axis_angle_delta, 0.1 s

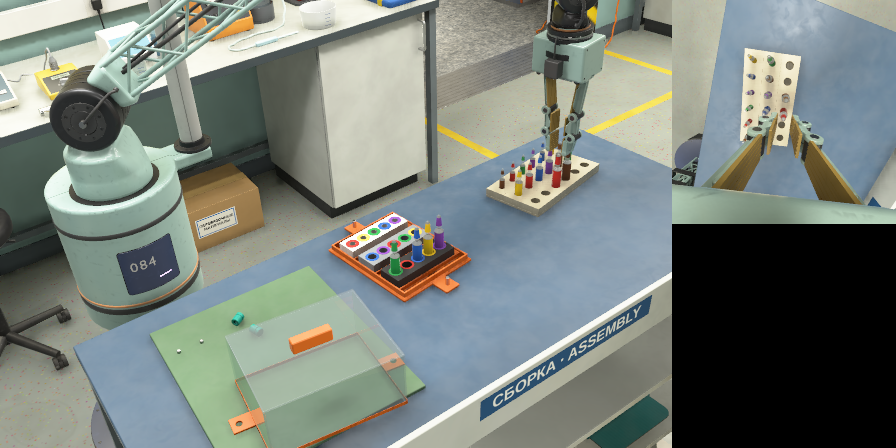R 535 845 136, 0 0 -100, 98 18 0, 26. Base. Camera 1498 -285 930, -72 41 -56, 54 83 -9

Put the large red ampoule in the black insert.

position: 0.0 0.0 -0.7
base: 0.0 0.0 0.0
